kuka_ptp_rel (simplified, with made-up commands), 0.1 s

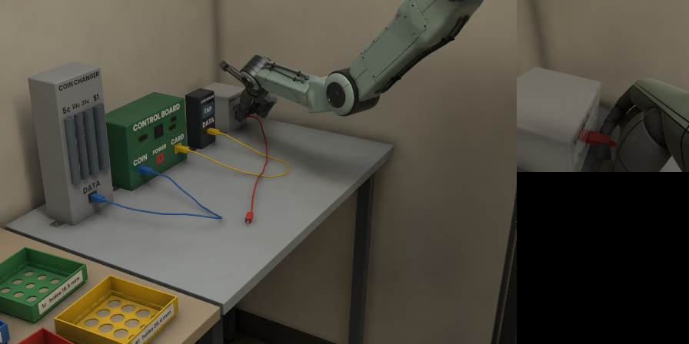R joints 35 37 53 -33 -55 91, 673 -505 37, 46 -14 -88, -27 -96 2, 3, tips 21 39 128, 24 68 132, 8 55 76, -14 52 67. Torso joints 706. Camera 46 1352 782, 27 -86 -42, -95 -30 0

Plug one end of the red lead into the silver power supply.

PTP_REL {A1 0.08, A2 -0.18, A3 0.28, A4 0.09, A5 -0.03, A6 -0.14}
GRIP(4.5)
SET_thumb({thumb_x 0.0, thumb_y -1.0, thumb_z 0.1})
SET_index({index_x -0.4, index_y 1.0, index_z -0.6})
